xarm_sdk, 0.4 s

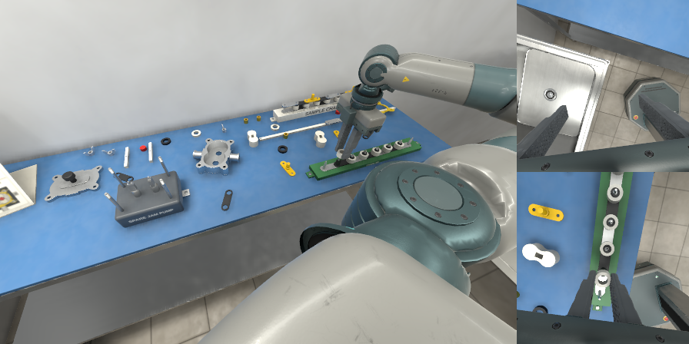R 262 -576 78, 0 0 -100, -90 43 0, 26. L 451 474 307, 0 0 -100, 0 -100 0, 128. Base. Head -44 49. Camera 108 -55 532, 46 -45 -76, -70 -72 0
right.set_servo_cartesian([261.9, -576.3, 77.5, 179.9, -0.3, -115.3])
right.set_gripper_position(169)
left.set_servo_cartesian([450.9, 474.0, 306.9, 180.0, 0.1, 0.1])
left.set_gripper_position(850)
base.move(0.0, 0.0, 0.0)
head.move(-44.3, 49.4)

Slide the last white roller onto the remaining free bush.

right.set_servo_cartesian([261.9, -574.4, 77.6, 179.9, -0.3, -115.3])
right.set_gripper_position(5)
left.set_servo_cartesian([450.8, 474.0, 306.9, 179.9, 0.1, 0.1])
base.move(0.2, 0.0, 0.0)
head.move(-44.1, 49.4)
